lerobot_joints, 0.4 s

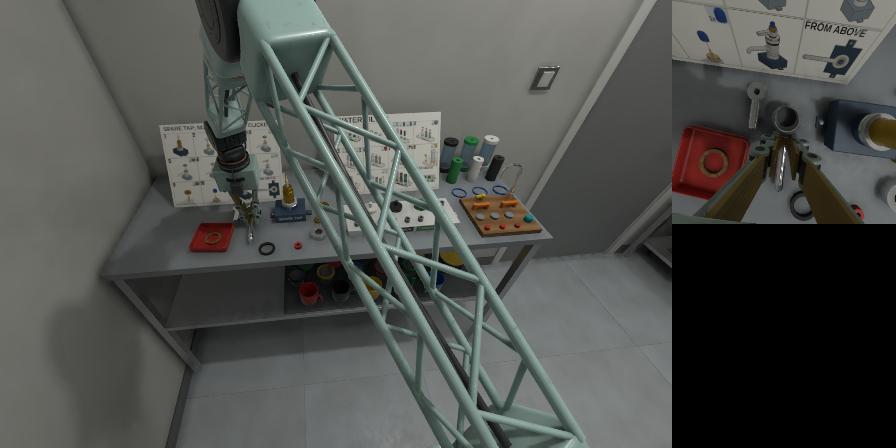R joints -28 53 84 -3 39 30, 852 419 34, 8 0 -100, 0 -100 0, 17. Torso joints 143. Camera 62 201 737, 72 -8 -69, -10 -99 0
{"j1.pos": -27.7, "j2.pos": 53.0, "j3.pos": 84.2, "j4.pos": -3.3, "j5.pos": 38.8, "j6.pos": 30.2, "grip.pos": 10, "t1.pos": 142.9}

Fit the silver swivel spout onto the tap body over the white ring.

{"j1.pos": -27.1, "j2.pos": 49.1, "j3.pos": 83.3, "j4.pos": -2.2, "j5.pos": 44.3, "j6.pos": 28.5, "grip.pos": 0, "t1.pos": 143.0}
